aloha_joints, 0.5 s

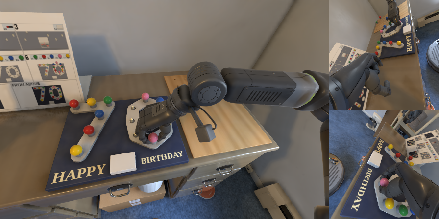R joints 115 50 -92 125 100 -53 -5, 420 -66 48, 0 0 -100, 18 98 0, 15, tips 15 31 124, 23 61 125, 6 61 124, -10 43 56, -22 42 51. L joints 99 82 -55 108 118 -85 -31, 440 343 153, 0 0 -100, -47 88 0, 32, tips 16 -15 108, 16 -79 109, 6 -44 74, -10 -40 66, -21 -39 59. Torso joints 110. Base. Head -15 33. Camera 223 -22 411, 62 -22 -75, -25 -97 8
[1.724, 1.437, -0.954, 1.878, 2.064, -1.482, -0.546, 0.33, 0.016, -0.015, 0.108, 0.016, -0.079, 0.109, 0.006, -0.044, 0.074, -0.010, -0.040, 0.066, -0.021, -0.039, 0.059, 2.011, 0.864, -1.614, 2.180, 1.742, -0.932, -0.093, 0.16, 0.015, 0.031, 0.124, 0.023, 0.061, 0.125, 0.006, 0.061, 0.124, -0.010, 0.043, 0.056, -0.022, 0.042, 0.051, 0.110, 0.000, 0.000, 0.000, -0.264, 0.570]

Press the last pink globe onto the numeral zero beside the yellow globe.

[1.724, 1.438, -0.954, 1.877, 2.064, -1.482, -0.546, 0.33, 0.016, -0.014, 0.109, 0.016, -0.080, 0.109, 0.006, -0.044, 0.074, -0.010, -0.040, 0.066, -0.021, -0.039, 0.059, 2.011, 0.864, -1.614, 2.180, 1.742, -0.932, -0.092, 0.23, 0.015, 0.027, 0.124, 0.023, 0.065, 0.125, 0.006, 0.065, 0.125, -0.010, 0.042, 0.056, -0.022, 0.041, 0.051, 0.110, 0.000, 0.000, 0.000, -0.263, 0.568]
